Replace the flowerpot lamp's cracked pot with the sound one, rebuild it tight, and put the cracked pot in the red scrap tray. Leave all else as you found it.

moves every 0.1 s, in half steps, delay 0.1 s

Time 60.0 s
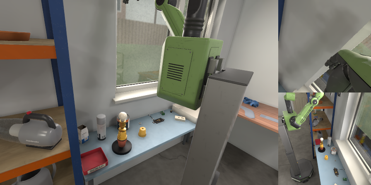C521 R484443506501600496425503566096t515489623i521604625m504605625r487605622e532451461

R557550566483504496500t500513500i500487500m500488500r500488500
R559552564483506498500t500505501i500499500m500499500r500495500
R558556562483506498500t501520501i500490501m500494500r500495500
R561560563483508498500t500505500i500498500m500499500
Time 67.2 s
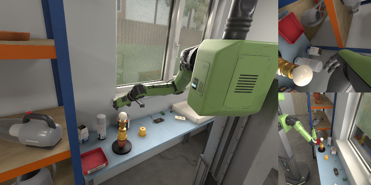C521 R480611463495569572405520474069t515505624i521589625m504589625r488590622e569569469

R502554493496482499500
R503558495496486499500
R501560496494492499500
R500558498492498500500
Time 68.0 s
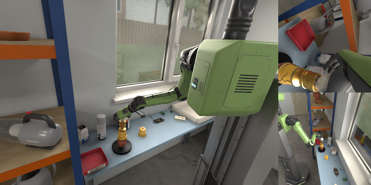C521 R480635462489576564409518464069t515505624i521589625m504589625r488590622e575576461

R500536502496504499500
R500520502
R500506500
hold
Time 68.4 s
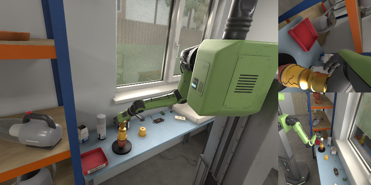C521 R480641463491578562408517465069t515505624i521589625m504589625r488590622e575579457

hold
R500500500500498500500t500505500i500495500m500495500r500495500
R500502500500496500500
R502504501502494501500i500495500m500495500r500495500
Rt500504500i500495500m500495500r500495500
R502502500502496500500t500504500i500495500m500495500r500495500
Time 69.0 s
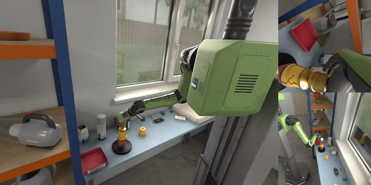C521 R480642463488577563409517462060t515509624i521584625m504584625r488585622e576579457

R502502500502496500500t500504500i500495500m500495500r500495500
Rt500504500i500495500m500495500r500495500
R500502500t500504500i500495500m500495500r500495500
Rt500504500i500495500m500495500r500495500
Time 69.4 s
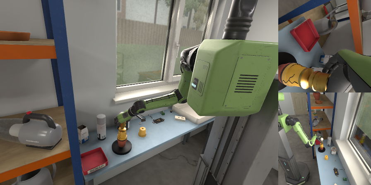C521 R481642463487577563410517461049t515514624i521578625m504578625r488578622e576579458

Rt500504500i500500499m500495500r500495500
Rt500504500i500501500m500495500r500495500
Rt500504500m500495500r500495500
Rt500501500m500500499r500495500
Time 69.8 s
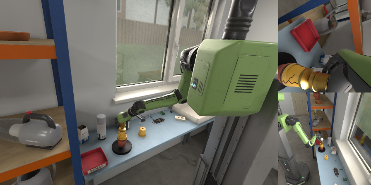C521 R480642463487577563410517461042t515518625i521578625m504573626r488572622e576579457

Rt501513497i500493499m500496498r500498500
R502502500t502526493i500485497m500491497
Rt504536488i499479495m500487496r500501500
R502504500498500500500t503534489
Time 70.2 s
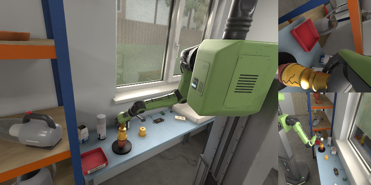C521 R481642463487577563410517461038t515521624i521576625m504573625r488569622e576579457

R500506500t503534488i499479495m501486496r500499500
R500508500
R502508500502494500500
R502508501504488501500m501486496
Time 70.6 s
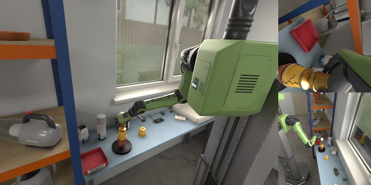C521 R481643463486577563410516460037t514522624i520575625m503573625r488569622e576579457

R504508501507480502500
R504508501509474504500
R506508501510470506500
R506508501512466507500
